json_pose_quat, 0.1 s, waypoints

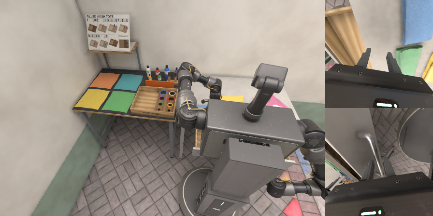R 126 -157 704, 58 32 -75, -77 -5 -63, 28. L 431 81 854, -4 -12 -99, 95 -31 0, 46. Base. Camera -435 239 1855, 64 20 -74, 23 -97 -6
{"right": {"position": [0.126, -0.157, 0.704], "rotation": [0.332, -0.714, 0.602, -0.129], "gripper": 0.028}, "left": {"position": [0.431, 0.081, 0.854], "rotation": [0.036, 0.809, 0.585, -0.051], "gripper": 0.046}, "base": [0.000, 0.000, 0.000]}

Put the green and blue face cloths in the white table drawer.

{"right": {"position": [0.116, -0.161, 0.714], "rotation": [0.328, -0.713, 0.606, -0.130]}, "left": {"position": [0.431, 0.080, 0.855], "rotation": [0.037, 0.807, 0.588, -0.048]}}
